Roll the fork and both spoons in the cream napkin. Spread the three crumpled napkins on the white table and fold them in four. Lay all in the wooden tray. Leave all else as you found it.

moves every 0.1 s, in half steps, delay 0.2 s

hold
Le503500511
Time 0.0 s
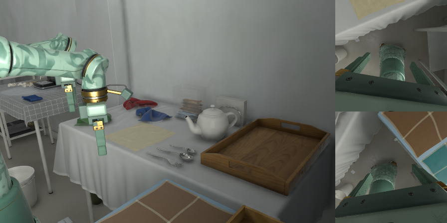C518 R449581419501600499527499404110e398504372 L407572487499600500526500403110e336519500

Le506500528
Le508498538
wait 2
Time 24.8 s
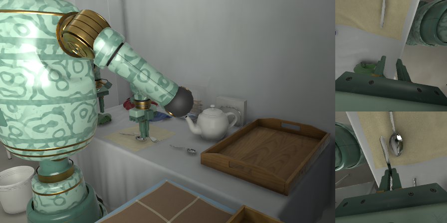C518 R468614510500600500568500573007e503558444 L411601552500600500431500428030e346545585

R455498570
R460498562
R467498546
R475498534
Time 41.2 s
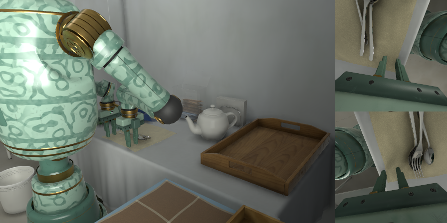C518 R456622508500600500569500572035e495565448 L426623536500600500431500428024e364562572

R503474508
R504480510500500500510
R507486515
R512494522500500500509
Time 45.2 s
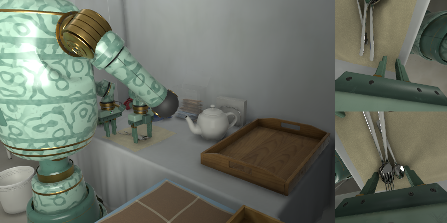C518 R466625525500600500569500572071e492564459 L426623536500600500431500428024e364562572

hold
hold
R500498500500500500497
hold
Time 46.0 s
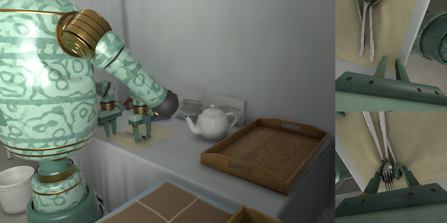C518 R466625525500600499569500572059e492564459 L426623536500600500431500428024e364562572

R500498500500500500497
hold
R500500500500500500497
hold
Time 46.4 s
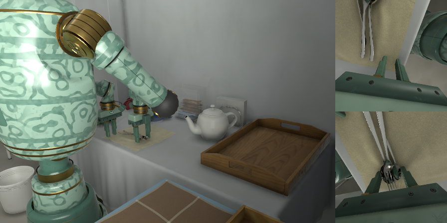C518 R466625525500600499569500572053e492564459 L426623536500600500431500428024e364562572

R499500499500500500497
hold
R500498500500500500497
hold
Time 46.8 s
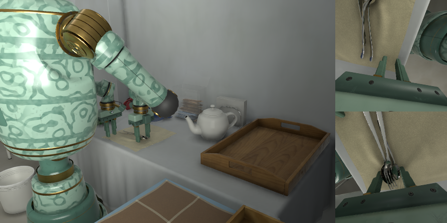C518 R466625525500600499569501572047e492564459 L426623536500600500431500428024e364562572

R500500500500500500497
hold
hold
hold
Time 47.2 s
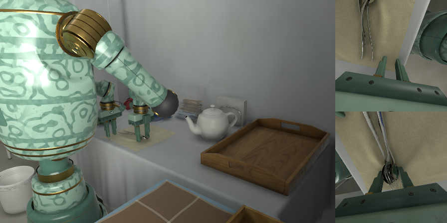C518 R466625525500600499569501572041e492564459 L426623536500600500431500428024e364562572

R499498499501500499503
hold
R498500496500500500505
R498500496
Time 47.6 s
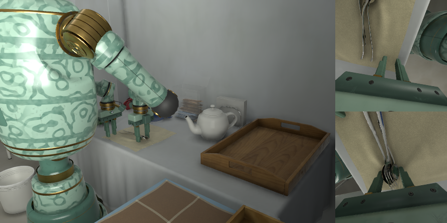C518 R465625525500600500569500572044e492564459 L426623536500600500431500428024e364562572

R496500496500500500503
R496498496
R496498496500500500503
R494500494
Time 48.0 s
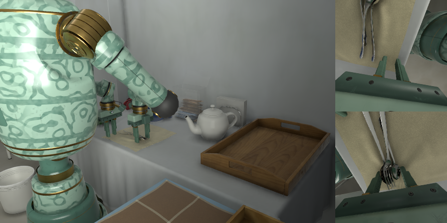C518 R465625524500600500569500572051e492564458 L426623536500600500431500428024e364562572

R496500493500500500504
R497500494
R497500497500500500503
R497500497
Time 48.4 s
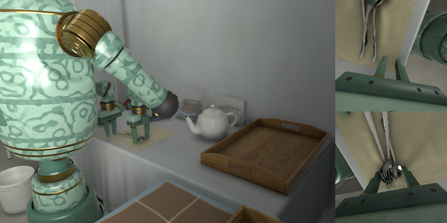C518 R464625523500600500569500572058e492564458 L426623536500600500431500428024e364562572

R497498497
hold
hold
hold
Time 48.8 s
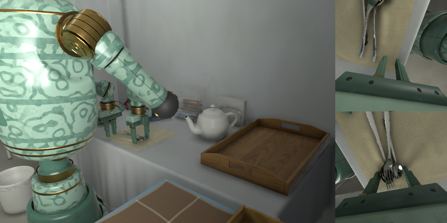C518 R464625523500600500569500572061e492564457 L426623536500600500431500428024e364562572

R500490500
R500480500500500500503
R500470500
R500464500
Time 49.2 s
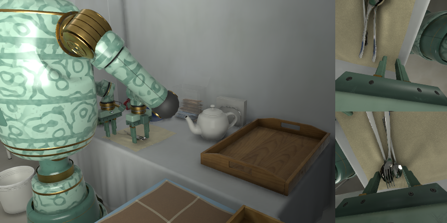C518 R464623523500600500569500572062e493564457 L426623536500600500431500428024e364562572

R501468501
R501476499500500500490
R497486492
R493496482500500500480
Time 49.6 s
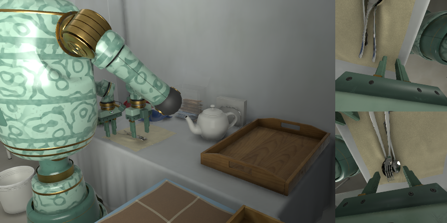C518 R464617523500600500569500572064e495562458 L426623536500600500431500428024e364562572

R487502471
R481502462499500501490
R479502458
R479504458500500500490
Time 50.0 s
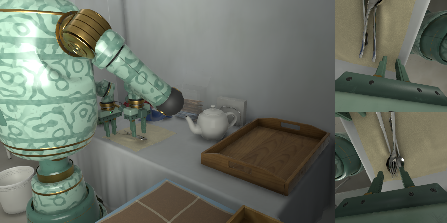C518 R462616518500600500569500572034e496561456 L426623536500600500431500428024e364562572

R482504466
R487504473
R493510485
R496516493
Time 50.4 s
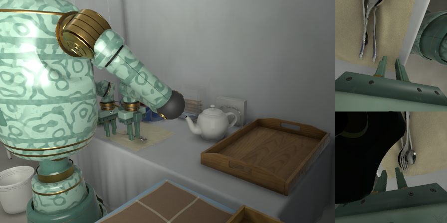C518 R458617511500600500569500572024e497563450 L426623536500600500431500428024e364562572

R497522494
R498526496 L500500500
R500526497 L500502500
R499520499 L500506500
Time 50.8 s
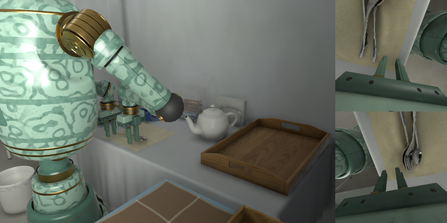C518 R457621509500600500569500572024e496564448 L426623536500600500431500428024e364562572

R499514499 L500510500
R497510500 L499512499
R499508499 L499510499
R500506500 L500508500
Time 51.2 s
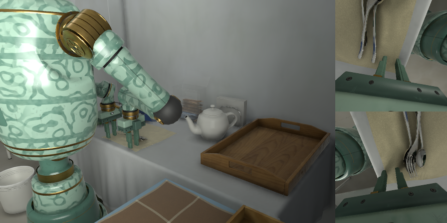C518 R457625508500600500569500572024e495566447 L426625536499600500431500428024e364562572

L500504500
hold
hold
R500504500500500500496 L500502500500500500496
hold
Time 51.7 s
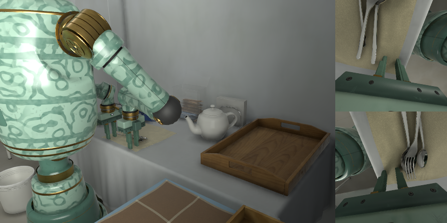C518 R457625509500600500569500573024e494566447 L426626536500600500431500428024e364563571

hold
hold
R500504500500502500496 L501502501501500499496
R501504501 L503502503
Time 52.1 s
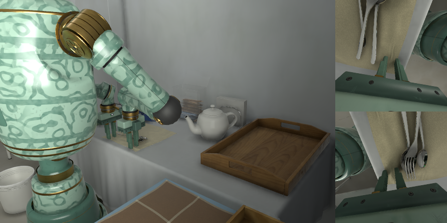C518 R457625509500600500569500573020e494566447 L426626536499600500431500428020e364563571

R503504503500500500495 L502502504500500500495
L502502504
R503504503500500500497 L503502506500500500497
R504504504
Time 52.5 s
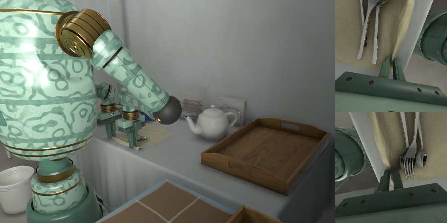C518 R457625509500600500569500572011e494566448 L427626536500600500431500428011e364563571

R504504504500500500497 L504502504501500499497
hold
R504504501500500500505 L503502503500500500505
hold
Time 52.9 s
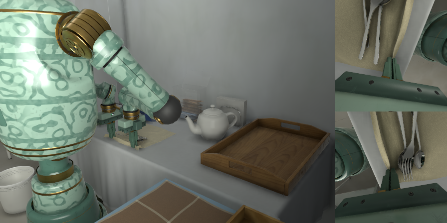C518 R457625509500600500569500572002e494566448 L427626537500600500431500428002e364562572

R501502501500500500495 L501502501500498500495
hold
L501502501
hold
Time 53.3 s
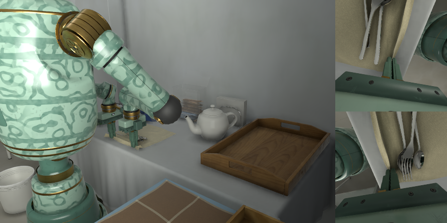C518 R458625510500600500569500572002e494566448 L427626537500600500431500427002e364562572

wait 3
R501500501 L501498501
R503494503497500503500 L502494504499500501500
R504488504496500504500 L504488504496500504500
R504482504496500504500e503496508 L504484504494500506500
R504480504494500506500 L503480503494502506500
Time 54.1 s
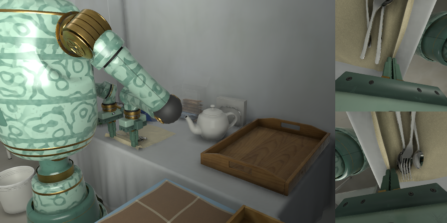C518 R458625510499600498569502572002e495565449 L428625537499600499431499427002e365562572

R502482504494500506500 L503480503493502504500
R503486503494500503500 L503486503494500503500
R503490503496500502500 L501492501496500504500
R501494501 L501494501
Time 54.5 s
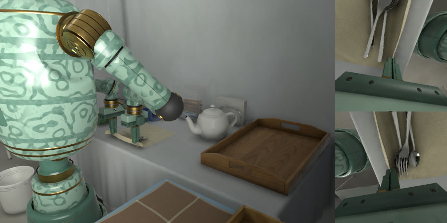C518 R459621511495600495569507572002e496564450 L429621538496600495431493428002e367560574

hold
hold
hold
R501496501497500503500 L501498501499500501500
R503494503496500504500 L503494503497500503500
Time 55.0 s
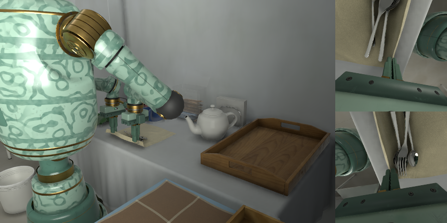C518 R459620511494600494569508572002e496563452 L429620539494600494431491428002e368559574

R507490507494500506500 L506490506494500506500
R509486508493500507500 L509486508492500509500
R510484510490500510500 L510484513490500510500
R512484511489500512500 L510486513489500509500
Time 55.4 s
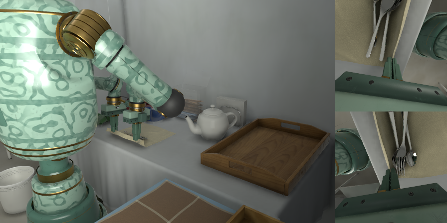C518 R460618512491599490568513572002e497562453 L430619539491599491431487429002e369558575

R513488512487500510500 L512488511489500509500
R510492513489500509500 L512492511490498510500
R510496513492500509500 L512496511490500510500
R512498511492500509500 L510498513490500510500
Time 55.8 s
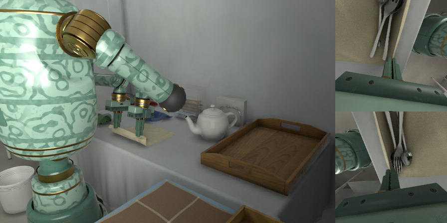C518 R463616515484597482567524570002e498559457 L432616542484597483433477430002e373556576

R513498512490500510500 L512500511490500510500
R513500512490500510500 L514500514490500510500
R513502515489500509500 L513500515489500509500
R513500515489500509500 L513500515489500509500
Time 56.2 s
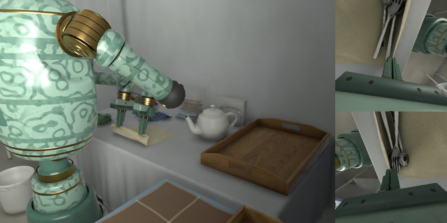C518 R465615518477594475565534568002e498557462 L435616545476594476435466432002e378554576

R513500512490500510500 L513500515490500510500
R513500512490500510500 L513500512492500509500
R512500511492500509500 L510502510492500509500
R507500510494502506500 L509500508493500507500
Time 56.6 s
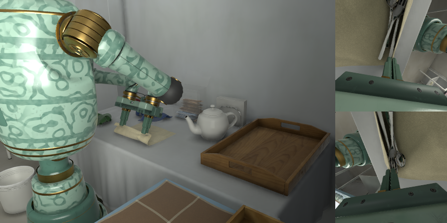C518 R468616521470590468562544565002e497555467 L438616548470590468438456435002e384553575

R506500508496500504500 L507500507496500504500
R504500504496500502500 L504500504497500503500
hold
R500500500500500500500
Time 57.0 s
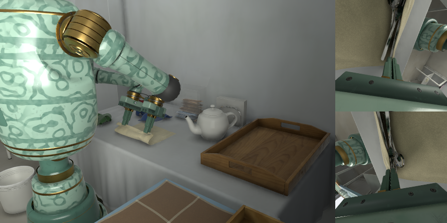C518 R470616523466587464560550563002e495554472 L440617550466587465440451437002e388552573

hold
hold
R500500500499500501500 L501500501
R503500503 L503502503499500501500
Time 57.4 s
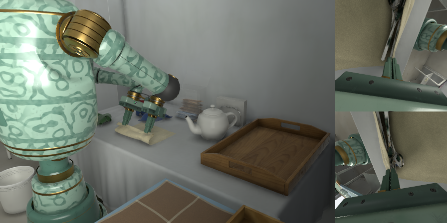C518 R470616523466587464560550563002e494554472 L440617550465587464440450437002e389552573

R506500506497500503500 L506504506497500503500
R507502507496500504500 L506506508496500504500
R509504508496500504500 L509508511496500504500
R509504511496500504500 L510510510496500504500
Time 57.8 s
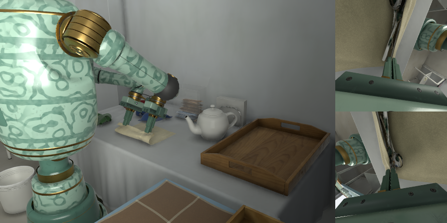C518 R471616524464585462559552562002e494554474 L441617551464586463441448438002e390552572

R510502510494500503500 L510508510496500504500
R509502508496500502500 L509506508497500503500
R507502507497500503500 L506504506497500503500
L503504506
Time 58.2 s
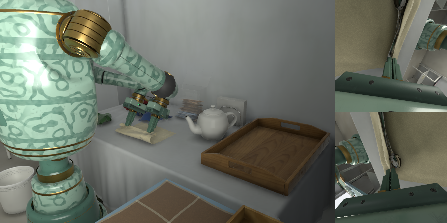C518 R473617526461583459557556560002e491552478 L443619553461583460443444440002e395551569

R501500501
hold
hold
R499498499500500500510 L499498499500500500510
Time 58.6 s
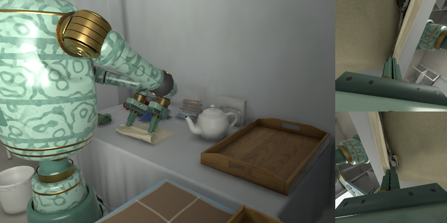C518 R474617527460582459557557559002e489552481 L444620554460582459443443441002e398551567

R500498500500500500507 L499498499500500500507
hold
hold
R499500499500500500509 L500500500500500500509
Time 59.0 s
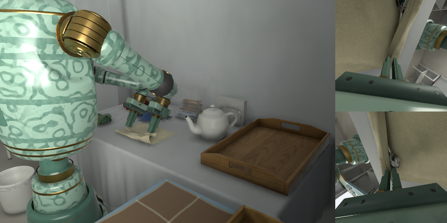C518 R474617527460582459557557559007e489552481 L444620554460582459443443441007e398551567

L500498500
R499498499500500500507 L500496500500500500511
L500496500
R500496500 L500496500
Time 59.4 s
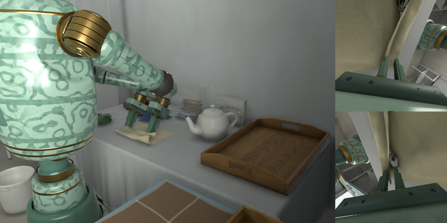C518 R474617527460582459557557559024e489552481 L444620554460582459443443441024e398551567

R503494503501500499500 L501494501501500499500
R506492506504500496500 L504490504504500496500
R510488510508500491500 L510486510508500491500
R513486512511500488500 L513484512511500488500
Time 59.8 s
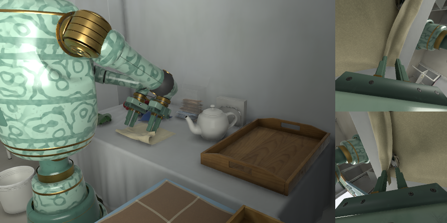C518 R475616527461582459557557559024e489551481 L444619555461583460443444440024e398550568

R514486514513500490500 L514484514511500488500
R513486515511500491500 L514486514510500490500
R512490511508500491500 L510490513508500491500
R509494508506500494500 L507492510506500494500
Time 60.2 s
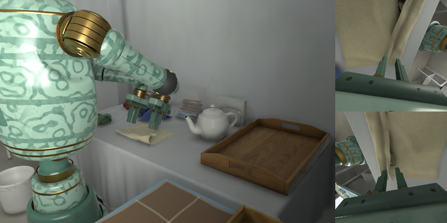C518 R477614530467588466561547564024e492550479 L447616557468588466439453436024e395549571

R503496506503500497500 L504494504503500497500
R501498501501500499500 L500498500501500499500
R499500499 L499500499
hold
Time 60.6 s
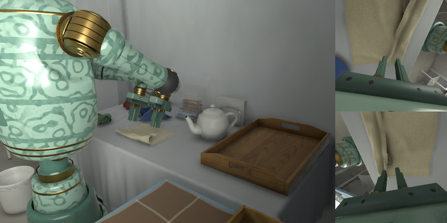C518 R479613532471590469563543565024e494550478 L449615559471591469437458435024e394548572

hold
hold
R504500504504500496500 L504500504504500496500
R509502511508500491500 L510500510508500491500
R513504518514500488500 L515502517514500488500
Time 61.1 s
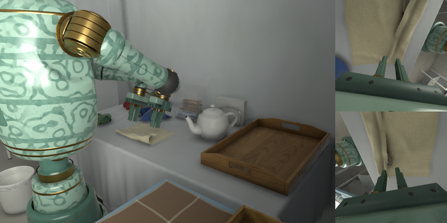C518 R479613532471591469563542565024e494550478 L448615559471591469437458435024e394548572

R519506524519500483500 L520504522519500483500
R525510529524500478500 L526506528524500478500
R526512533525500477500 L529508530525500477500
R526512533524500478500 L529510530524500478500
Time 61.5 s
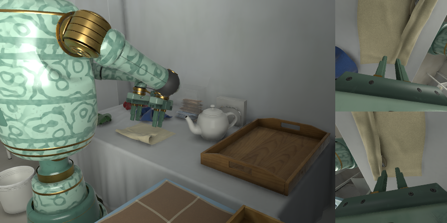C518 R482614535479595478566530569024e494550476 L452615562479595478434470431024e392549573

R525512529522500480500 L526510528521500478500
R522514524518500484500 L520508522517500483500
R516514518511500488500 L516510518511500488500
R510514513506500494500 L512514511
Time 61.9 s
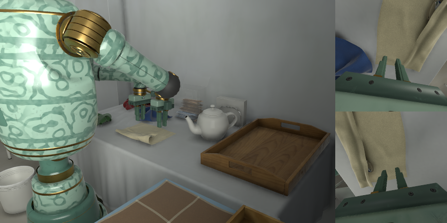C518 R488617542495600494569508572024e495552474 L458618569495600495431493428024e389550574

R506516508 L507516507
R504518504 L504516504
R503518503 L503518503
R503518503 L501516501
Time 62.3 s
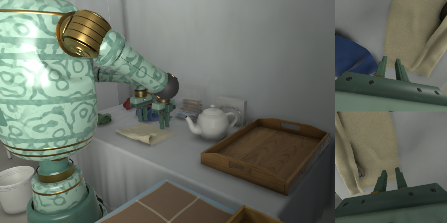C518 R490620545500600499569501572024e493553475 L461621572500600499431499428024e390551573

R501516501 L501514501
R500512500 L501512501
R500508500 L500510500
R499506501 L499506499
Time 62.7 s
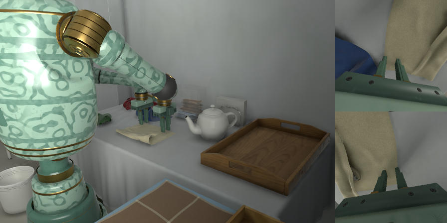C518 R491624546500600500569501572024e491554476 L461624572500600499431500428024e391553571

L499504499
R499504499
hold
hold
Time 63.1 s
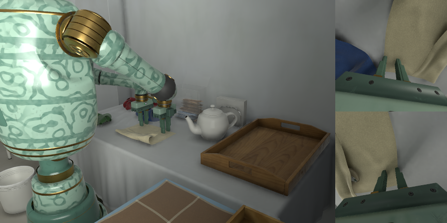C518 R491625546500600500569500572024e491554476 L461626572500600500431500428024e391553570

hold
L500500500
L500502500
hold
L500504500
R499504499500500500496 L500504500500500500496
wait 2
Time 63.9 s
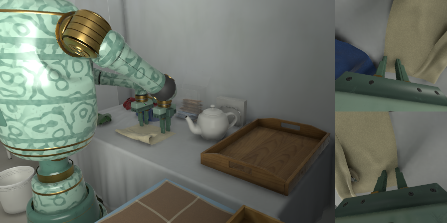C518 R491625546500600500569500572024e491554476 L461626572500600500431500428021e391553570

hold
R498504496499500501496 L499504499500500500496
hold
R498504496499500501496 L497504497500500500496
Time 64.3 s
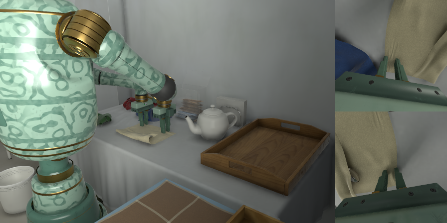C518 R491625546500600500569500572016e491554476 L461626572500600500431500428016e391553570

R497504494 L496504496
R497504494500500500497 L496504496500500500497
R494504494 L496504496
R497504494500502500497 L494504497500500500497
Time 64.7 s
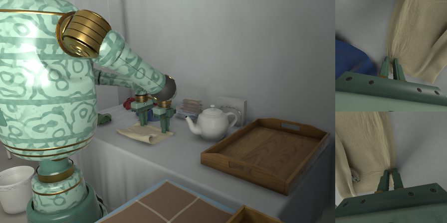C518 R491625546500600500569500573008e491555476 L461626572500600500431500428008e391553570

R497504494 L494504497
R498504496497500500505 L494504497500500500505
R498504496
hold
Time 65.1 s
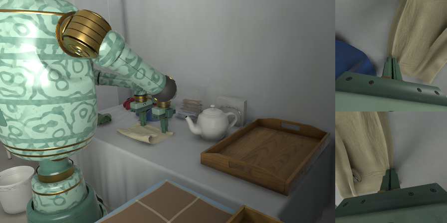C518 R490625545500600501569499572002e491555475 L461626571501600500431501428002e390554571

hold
R500504497500500500495 L499504499500500503495
hold
hold
hold
